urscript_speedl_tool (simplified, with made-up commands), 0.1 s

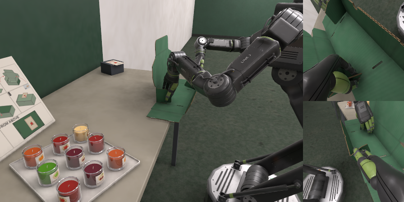R 331 409 1255, 49 80 -36, -76 19 -62, 29, tips 55 104 74, 26 142 98, 4 154 102, -18 145 97, -40 123 85. L 89 449 1009, -36 91 -21, -25 -31 -92, 20, tips 15 -42 123, 21 -57 127, 1 -97 124, -13 -107 121, -28 -105 102. Base. Camera 1257, 1 42 91, 100 -2 0

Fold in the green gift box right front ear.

right: speedl(in_tool([0.092, 0.083, 0.021, 0.28, 0.50, 0.16]), a=5)
right: rq_move(176)
right: set_thumb([0.000, 0.000, 0.000])
right: set_index([0.000, 0.000, 0.000])
right: set_middle([0.001, 0.008, -0.018])
right: set_ring([0.000, 0.000, 0.000])
right: set_little([0.000, 0.000, 0.000])
left: speedl(in_tool([-0.002, 0.002, 0.004, 0.00, 0.00, 0.00]), a=5)
left: rq_move(241)
left: set_thumb([0.000, 0.000, 0.000])
left: set_index([0.000, 0.000, 0.000])
left: set_middle([0.000, 0.000, 0.000])
left: set_ring([0.000, 0.000, 0.000])
left: set_little([0.000, 0.000, 0.000])
set_base([0.000, 0.000, 0.00])
